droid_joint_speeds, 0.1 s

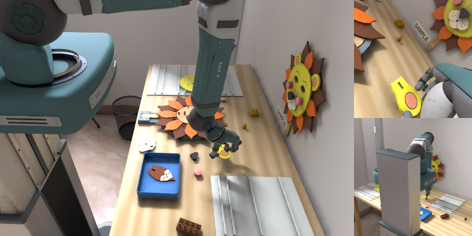R joints -25 80 107 -43 -1, 464 201 32, 0 -1 -100, 90 43 -1, 28, tips 16 18 107, 16 77 108, 6 45 64. Torso joints 850. Base. Camera 318 -428 695, -3 78 -62, 100 4 0

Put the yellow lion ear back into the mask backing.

[-0.20, -0.39, 0.23, 0.16, -0.10, 0.86, 0.000, 0.000, 0.000, 0.000, 0.000, 0.000, 0.000, 0.000, 0.000, 0.000, 0.000, 0.000, 0.00]
